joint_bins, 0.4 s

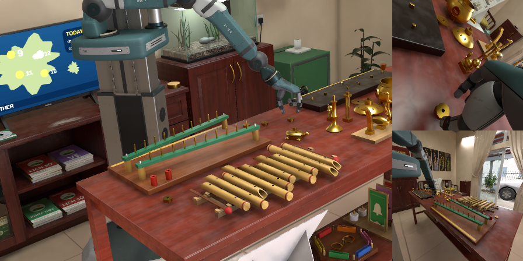R joints -103 81 63 -1 0, -110 674 828, 0 0 -100, -22 98 0, 23, tips 15 20 124, 15 73 125, 6 43 74. Torso joints 801. Base. Camera 1891 1069 1551, -87 -34 -36, -33 94 -10

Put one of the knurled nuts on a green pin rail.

128 135 120 129 127 61 128 128 128 128 128 128 128 128 128 128 128 128 128
